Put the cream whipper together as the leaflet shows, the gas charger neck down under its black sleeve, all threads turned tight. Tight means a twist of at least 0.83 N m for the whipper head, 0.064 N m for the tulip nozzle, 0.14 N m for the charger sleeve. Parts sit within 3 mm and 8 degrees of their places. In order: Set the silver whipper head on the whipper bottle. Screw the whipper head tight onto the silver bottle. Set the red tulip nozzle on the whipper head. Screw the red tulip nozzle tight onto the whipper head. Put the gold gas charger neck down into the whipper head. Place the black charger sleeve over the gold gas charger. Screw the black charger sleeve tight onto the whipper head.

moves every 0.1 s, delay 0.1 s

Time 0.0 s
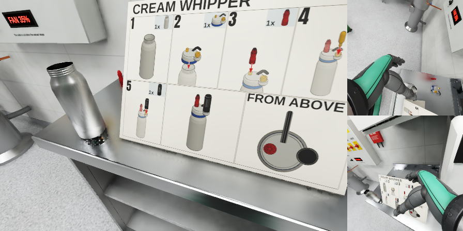C537 R549472292424562520526500597096t515488623i521606624m504606625r487607622l472604602e615516235 L417477312532565569590457498096t515512623i521394624m504394625r487393622l472396602e391489221

hold
B500501499
B499503497
B497507495
B496511492
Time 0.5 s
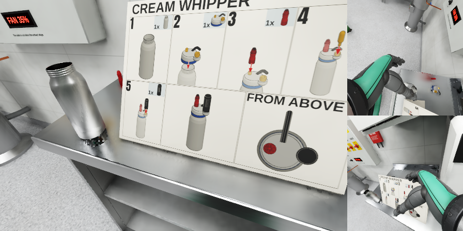C537 R549472292424562520526500597096t515488623i521606624m504606625r487607622l472604602e614516235 L417477312532565569590457498096t515512623i521394624m504394625r487393622l472396602e391488221

B495514489
L498500500 B495517486
B494520484
B492524481
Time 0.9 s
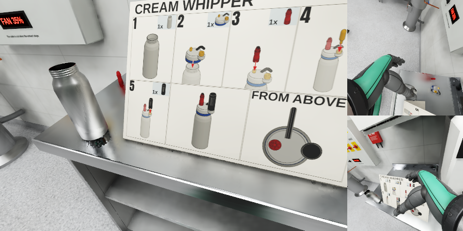C537 R549472292424562520526500597096t515488623i521606624m504606625r487607622l472604602e616516236 L417477312532565569590457498096t515512623i521394624m504394625r487393622l472396602e392488221

B491527479
B490530476
B490532474
B489535472
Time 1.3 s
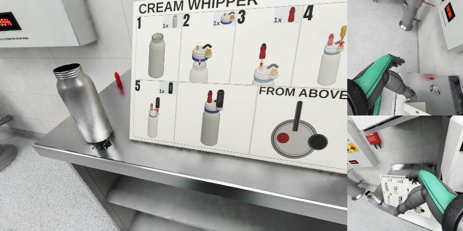C537 R549472292424562520526500597096t515488623i521606624m504606625r487607622l472604602e615516235 L417477312532565569590457498096t515512623i521394624m504394625r487393622l472396602e391488221

B488538470
B487541467
B487543466
B486545464
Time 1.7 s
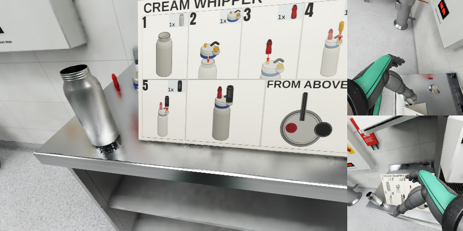C537 R549472292424562520526500597096t515488623i521606624m504606625r487607622l472604602e615516235 L417477312532565569590457498096t515512623i521394624m504394625r487393622l472396602e391488222

B485547463
B485549461
B485550460
R499499500 B484552459
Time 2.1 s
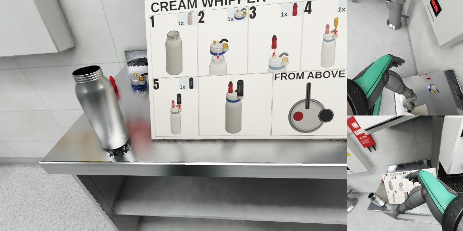C537 R549472292424562520526500597096t515488623i521606624m504606625r487607622l472604602e617516237 L417477312532565569590457498096t515512623i521394624m504394625r487393622l472396602e394488220

B484553458
B484554457
B483555457
B483555457
